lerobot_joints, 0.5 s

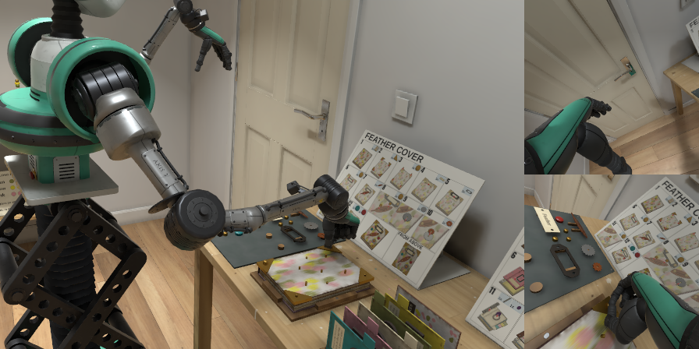R joints 18 43 -9 82 60 -60 -26, 523 -378 39, -1 0 -100, 92 40 -1, 0, tips 17 40 105, 20 50 106, 6 44 68, -10 42 60, -21 40 54. L joints 58 30 -14 103 36 -112 20, 536 260 383, 0 0 -100, -100 0 0, 96, tips 15 12 123, 21 -106 124, 4 -106 125, -13 -107 122, -28 -104 102. Torso joints 322. Base. Camera -260 -1100 651, 56 74 -38, 81 -58 7
{"right_j1.pos": 17.7, "right_j2.pos": 43.5, "right_j3.pos": -8.8, "right_j4.pos": 82.2, "right_j5.pos": 59.9, "right_j6.pos": -59.9, "right_j7.pos": -26.4, "right_grip.pos": 0, "right_thumb_x.pos": 17.4, "right_thumb_y.pos": 39.8, "right_thumb_z.pos": 105.1, "right_index_x.pos": 19.8, "right_index_y.pos": 49.7, "right_index_z.pos": 106.1, "right_middle_x.pos": 6.2, "right_middle_y.pos": 44.0, "right_middle_z.pos": 67.5, "right_ring_x.pos": -9.6, "right_ring_y.pos": 41.5, "right_ring_z.pos": 59.8, "right_little_x.pos": -21.3, "right_little_y.pos": 40.4, "right_little_z.pos": 54.3, "left_j1.pos": 58.3, "left_j2.pos": 30.5, "left_j3.pos": -13.6, "left_j4.pos": 102.9, "left_j5.pos": 35.7, "left_j6.pos": -111.8, "left_j7.pos": 19.5, "left_grip.pos": 100, "left_thumb_x.pos": 15.0, "left_thumb_y.pos": 12.0, "left_thumb_z.pos": 123.1, "left_index_x.pos": 21.1, "left_index_y.pos": -105.7, "left_index_z.pos": 124.2, "left_middle_x.pos": 4.0, "left_middle_y.pos": -106.2, "left_middle_z.pos": 125.3, "left_ring_x.pos": -12.6, "left_ring_y.pos": -106.9, "left_ring_z.pos": 121.5, "left_little_x.pos": -28.2, "left_little_y.pos": -104.4, "left_little_z.pos": 102.2, "t1.pos": 322.0, "forward.pos": 0.0, "left.pos": 0.0, "turn_left.pos": 0.0}

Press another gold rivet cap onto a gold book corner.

{"right_j1.pos": 17.4, "right_j2.pos": 44.3, "right_j3.pos": -8.5, "right_j4.pos": 83.8, "right_j5.pos": 59.8, "right_j6.pos": -61.1, "right_j7.pos": -25.2, "right_grip.pos": 2, "right_thumb_x.pos": 17.2, "right_thumb_y.pos": 30.0, "right_thumb_z.pos": 106.3, "right_index_x.pos": 17.5, "right_index_y.pos": 63.0, "right_index_z.pos": 107.4, "right_middle_x.pos": 6.3, "right_middle_y.pos": 43.8, "right_middle_z.pos": 70.0, "right_ring_x.pos": -9.7, "right_ring_y.pos": 40.2, "right_ring_z.pos": 64.7, "right_little_x.pos": -21.3, "right_little_y.pos": 39.5, "right_little_z.pos": 59.4, "left_j1.pos": 58.3, "left_j2.pos": 30.5, "left_j3.pos": -13.5, "left_j4.pos": 103.0, "left_j5.pos": 35.8, "left_j6.pos": -111.9, "left_j7.pos": 19.5, "left_grip.pos": 100, "left_thumb_x.pos": 15.0, "left_thumb_y.pos": 12.0, "left_thumb_z.pos": 123.1, "left_index_x.pos": 21.1, "left_index_y.pos": -105.7, "left_index_z.pos": 124.2, "left_middle_x.pos": 4.0, "left_middle_y.pos": -106.2, "left_middle_z.pos": 125.3, "left_ring_x.pos": -12.6, "left_ring_y.pos": -106.9, "left_ring_z.pos": 121.5, "left_little_x.pos": -28.2, "left_little_y.pos": -104.4, "left_little_z.pos": 102.2, "t1.pos": 321.7, "forward.pos": 0.0, "left.pos": -0.1, "turn_left.pos": 0.0}
